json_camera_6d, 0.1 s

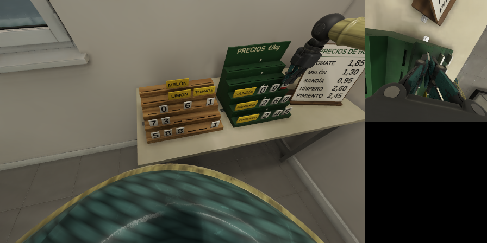R 545 -214 692, 0 61 79, 21 78 -59, 4. Base. Head 18 53. Camera 602, 0 -60 -80
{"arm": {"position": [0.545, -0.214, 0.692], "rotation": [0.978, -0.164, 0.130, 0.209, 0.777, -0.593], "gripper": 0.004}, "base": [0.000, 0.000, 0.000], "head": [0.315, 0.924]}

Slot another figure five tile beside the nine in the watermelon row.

{"arm": {"position": [0.545, -0.212, 0.694], "rotation": [0.978, -0.167, 0.126, 0.209, 0.776, -0.595], "gripper": 0.000}, "base": [0.000, 0.000, 0.000], "head": [0.316, 0.923]}
